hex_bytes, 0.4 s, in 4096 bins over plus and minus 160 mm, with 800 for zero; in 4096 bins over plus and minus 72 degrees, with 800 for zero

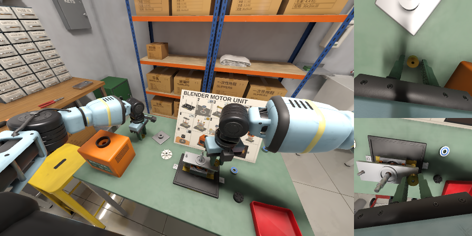R 150 413 237, 0 100 0, 100 0 5, 24. L -205 529 471, 0 100 0, -30 0 -95, 38. Base. Head 12 40. Camera 1346, 0 64 77, 100 0 0

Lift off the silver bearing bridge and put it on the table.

7FF8008007FD807315DF5800800800800800800A82800800800800800
